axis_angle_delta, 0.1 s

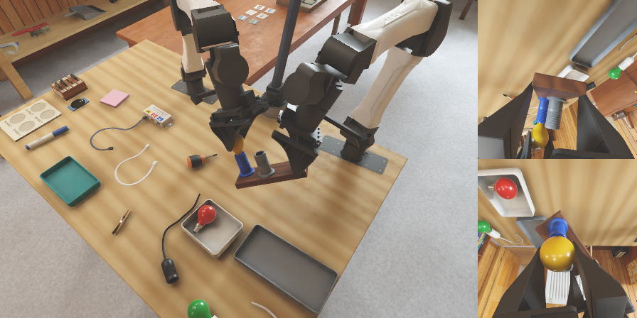R 343 68 183, 16 47 -87, -99 4 -16, 44. L 310 222 162, 41 -25 -88, 89 31 33, 63. Camera 733 351 696, -53 -37 -77, -54 84 -3

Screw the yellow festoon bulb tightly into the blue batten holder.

right position: -0.1 0.0 0.0; rotation: 0.16 0.47 -0.87 21.6; gripper: 4.1
left position: 0.0 0.0 0.0; rotation: 0.34 -0.22 -0.91 0.1; gripper: 5.3
